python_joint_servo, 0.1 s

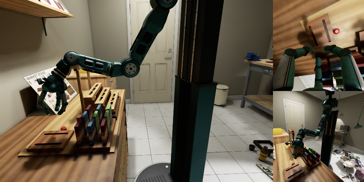R joints 5 23 85 25 -63 148, 608 4 175, 17 7 -98, -90 -40 -19, 38, tips 0 -28 153, 23 14 152, -24 14 152. Torso joints 807. Base. Camera 418 712 472, -25 -91 -32, -96 28 -3
arm.servo_j([0.095, 0.405, 1.478, 0.435, -1.106, 2.590])
arm.gripper.move(0.038)
arm.move_thumb(0.000, -0.028, 0.153)
arm.move_index(0.023, 0.014, 0.152)
arm.move_middle(-0.024, 0.014, 0.152)
torso.move(0.807)
base.move(0.000, 0.000, 0.000)

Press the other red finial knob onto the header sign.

arm.servo_j([0.168, 0.470, 1.284, 0.414, -1.065, 2.560])
